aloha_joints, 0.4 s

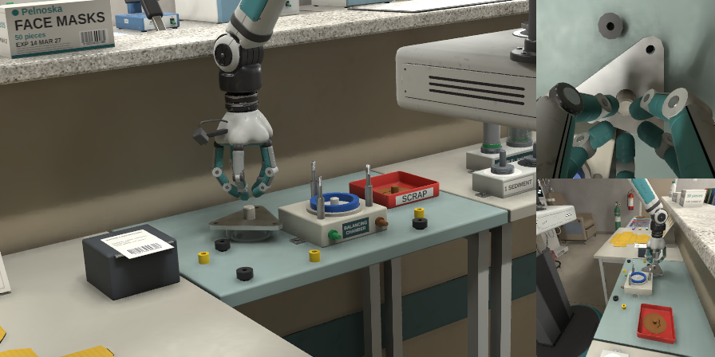R joints -14 59 84 0 37 60, 642 148 90, 0 0 -100, 69 -72 0, 26, tips 0 -23 145, 18 -6 144, 11 16 144, -11 16 144, -18 -6 144. Torso joints 799. Base. Camera -678 972 532, 81 -53 -26, -56 -82 -6
[-0.246, 1.036, 1.458, 0.007, 0.647, 1.049, 0.16, 0.000, -0.023, 0.145, 0.018, -0.006, 0.144, 0.011, 0.016, 0.144, -0.011, 0.016, 0.144, -0.018, -0.006, 0.144, 0.799, 0.000, 0.000, 0.000]

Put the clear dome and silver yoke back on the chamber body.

[-0.249, 1.111, 1.423, -0.002, 0.602, 1.058, 0.22, 0.000, -0.026, 0.147, 0.024, -0.008, 0.147, 0.015, 0.021, 0.146, -0.015, 0.021, 0.146, -0.025, -0.008, 0.146, 0.799, 0.000, 0.000, 0.000]
